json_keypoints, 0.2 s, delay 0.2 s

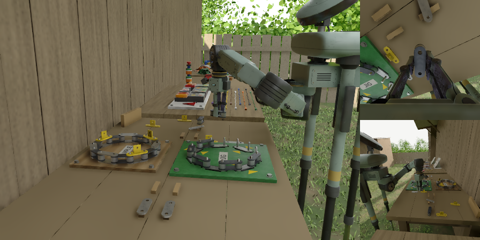R 547 -34 104, 1 -1 -100, -60 -80 0, 24. Base. Camera 705 1310 412, 0 -97 -25, -100 0 0
{"arm": {"points": [546.0, -33.0, 223.7, 559.8, -16.7, 103.6, 533.8, -51.6, 103.8]}, "base": [0.0, 0.0, 0.000]}

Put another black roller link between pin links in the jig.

{"arm": {"points": [525.3, 69.7, 222.6, 539.0, 81.2, 102.6, 512.2, 58.9, 102.5]}, "base": [-0.1, 0.1, 0.000]}
